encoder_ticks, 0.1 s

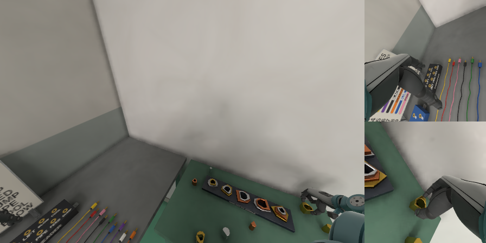R joints -39 41 48 64 84 -41 -42, 129 -723 41, 0 0 -100, 88 -48 0, 25, tips 15 19 125, 15 73 126, 6 44 74. L joints 110 82 -122 129 51 -55 61, 409 341 257, 0 0 -100, -100 0 0, 96, tips 15 12 123, 21 -106 124, 4 -106 125. Torso joints 468. Base. Head -25 30. Camera 108 -38 690, 79 -37 -50, -42 -91 0
1600,2517,2594,2781,3009,1583,1571,25,15,19,125,15,73,126,6,44,74,3304,2983,658,3520,2623,1418,2738,96,15,12,123,21,-106,124,4,-106,125,468,0,0,2048,1765,2389

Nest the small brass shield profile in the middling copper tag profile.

1604,2516,2591,2778,3009,1585,1567,19,15,23,125,15,68,126,6,43,74,3304,2984,658,3520,2623,1419,2738,96,15,12,123,21,-106,124,4,-106,125,468,0,0,2048,1766,2390
